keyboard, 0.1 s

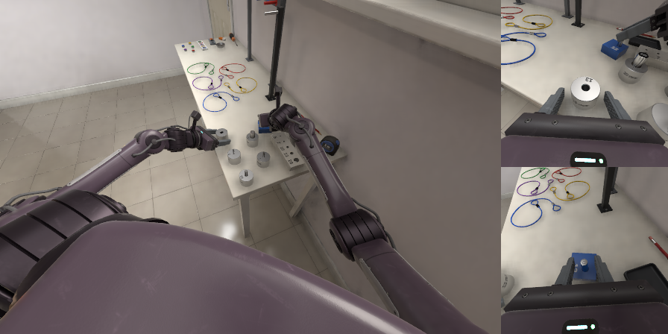R 73 473 572, -15 64 75, 98 0 20, 38. L -125 514 511, 59 53 61, 72 0 -69, 76. Camera 533, 0 82 57, 100 0 0

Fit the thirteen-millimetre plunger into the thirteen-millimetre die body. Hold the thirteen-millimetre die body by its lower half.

L> f1
